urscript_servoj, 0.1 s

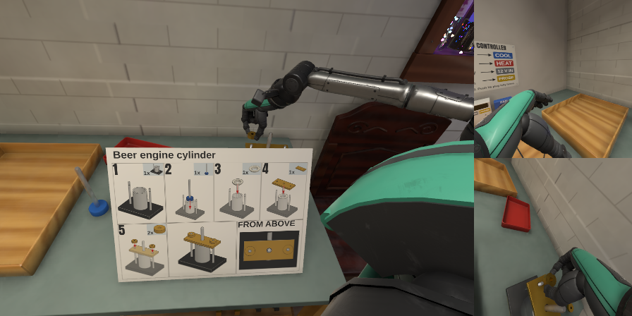R joints 70 94 -72 105 80 -48 16, 474 -468 179, -2 0 -100, 100 -1 -1, 11, tips 15 29 124, 15 66 125, 6 45 63, -10 42 56, -22 42 51. L joints -9 10 12 137 20 -50 36, 485 249 204, 61 -41 -67, -78 -48 -41, 96, tips 15 12 123, 21 -106 124, 4 -106 125, -13 -107 122, -28 -104 102. Torso joints 273. Base. Head -41 37. Camera 107 -58 555, 54 -53 -66, -65 -75 6
servoj([1.2239, 1.6460, -1.2542, 1.8372, 1.3949, -0.8304, 0.2868]) # right
rq_move(226) # right
set_thumb([0.015, 0.029, 0.124]) # right
set_index([0.015, 0.066, 0.125]) # right
set_middle([0.006, 0.045, 0.063]) # right
set_ring([-0.010, 0.042, 0.056]) # right
set_little([-0.022, 0.042, 0.051]) # right
servoj([-0.1633, 0.1716, 0.2133, 2.3854, 0.3440, -0.8731, 0.6233]) # left
rq_move(0) # left
set_thumb([0.015, 0.012, 0.123]) # left
set_index([0.021, -0.106, 0.124]) # left
set_middle([0.004, -0.106, 0.125]) # left
set_ring([-0.013, -0.107, 0.122]) # left
set_little([-0.028, -0.104, 0.102]) # left
set_torso([0.273])
set_base([0.000, 0.000, 0.0000])
set_head([-0.7172, 0.6443])

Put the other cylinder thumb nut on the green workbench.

servoj([1.2636, 1.6681, -1.1906, 1.8112, 1.4700, -0.9231, 0.2184]) # right
rq_move(255) # right
set_thumb([0.016, 0.043, 0.121]) # right
set_index([0.017, 0.053, 0.121]) # right
set_middle([0.006, 0.044, 0.063]) # right
set_ring([-0.010, 0.041, 0.057]) # right
servoj([-0.1635, 0.1712, 0.2128, 2.3859, 0.3431, -0.8732, 0.6233]) # left
set_base([0.000, 0.000, -0.0002])
